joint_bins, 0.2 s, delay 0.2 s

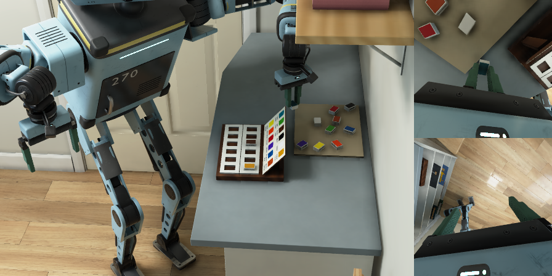R joints 15 118 25 108 118 -90 27, 420 -426 278, 0 0 -100, 0 -100 0, 110. L joints 132 78 -113 122 87 -81 30, 401 388 66, -1 1 -100, -23 -97 -1, 21. Torso joints 387. Base. Camera 1687 -822 1286, -66 44 -61, 59 81 -5

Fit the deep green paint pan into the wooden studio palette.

128 128 128 128 128 128 128 255 126 122 131 140 127 127 174 35 128 128 128 128
